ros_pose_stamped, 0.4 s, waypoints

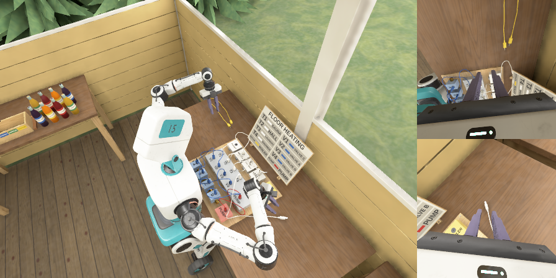R 455 -306 139, 40 -32 -86, -82 -54 -18, 30. L 480 378 242, 0 -25 -97, 100 0 0, 30. Base. Camera 28 -599 1383, 22 56 -80, 88 -46 -8
right_pose: {position: {x: 0.4552, y: -0.3057, z: 0.1386}, orientation: {x: 0.838, y: -0.478, z: 0.261, w: 0.041}}
right_gripper: {position: 0.0298}
left_pose: {position: {x: 0.4804, y: 0.3783, z: 0.2417}, orientation: {x: 0.702, y: 0.702, z: -0.089, w: 0.087}}
left_gripper: {position: 0.0298}
base: {forward: 0.0000, left: 0.0000, turn_left: 0.000}

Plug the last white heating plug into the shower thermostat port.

right_pose: {position: {x: 0.4421, y: -0.2806, z: 0.0889}, orientation: {x: 0.839, y: -0.341, z: 0.395, w: 0.155}}
left_pose: {position: {x: 0.4806, y: 0.3785, z: 0.2413}, orientation: {x: 0.701, y: 0.702, z: -0.089, w: 0.088}}
